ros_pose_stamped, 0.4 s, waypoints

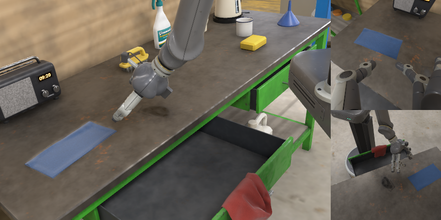R 275 599 1002, 20 67 -71, 95 -30 -2, 52, tips 0 -39 176, 30 124 157, 0 37 178, -30 125 157. Camera -598 470 1491, 86 1 -50, -5 -99 -10
pose: {position: {x: 0.2753, y: 0.5994, z: 1.0019}, orientation: {x: -0.749, y: -0.542, z: -0.301, w: 0.232}}
gripper: {position: 0.0525}
thumb: {thumb_x: 0.0000, thumb_y: -0.0391, thumb_z: 0.1762}
index: {index_x: 0.0303, index_y: 0.1244, index_z: 0.1570}
middle: {middle_x: 0.0000, middle_y: 0.0367, middle_z: 0.1782}
ring: {ring_x: -0.0303, ring_y: 0.1248, ring_z: 0.1569}

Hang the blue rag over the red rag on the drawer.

pose: {position: {x: 0.3223, y: 0.6930, z: 0.9746}, orientation: {x: -0.844, y: -0.441, z: -0.266, w: 0.147}}
gripper: {position: 0.0524}
thumb: {thumb_x: 0.0000, thumb_y: -0.0391, thumb_z: 0.1761}
index: {index_x: 0.0303, index_y: 0.1244, index_z: 0.1571}
middle: {middle_x: 0.0000, middle_y: 0.0370, middle_z: 0.1780}
ring: {ring_x: -0.0303, ring_y: 0.1248, ring_z: 0.1570}
